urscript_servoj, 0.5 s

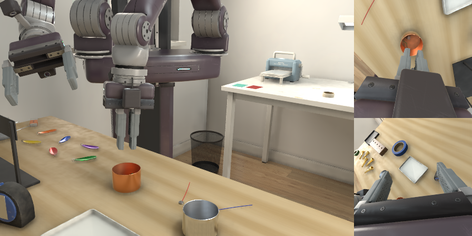R joints 30 -6 57 106 -47 -41 -144, 483 -309 223, 85 6 -52, -8 -97 -24, 94. L joints -41 43 34 52 0 44 41, 465 -161 98, 10 -9 -99, 0 -100 9, 14. Torso joints 718. Camera 1081 -255 341, -91 30 -29, 31 95 2
servoj([0.5214, -0.1117, 0.9875, 1.8558, -0.8209, -0.7136, -2.5108]) # right
rq_move(0) # right
servoj([-0.7136, 0.7434, 0.5951, 0.8995, -0.0036, 0.7681, 0.7236]) # left
rq_move(217) # left
set_torso([0.718])

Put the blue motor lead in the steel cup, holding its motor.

servoj([0.5207, -0.1129, 0.9878, 1.8567, -0.8198, -0.7134, -2.5115]) # right
servoj([-0.6897, 0.6410, 0.6782, 0.9799, 0.0237, 0.6050, 0.7746]) # left
rq_move(201) # left
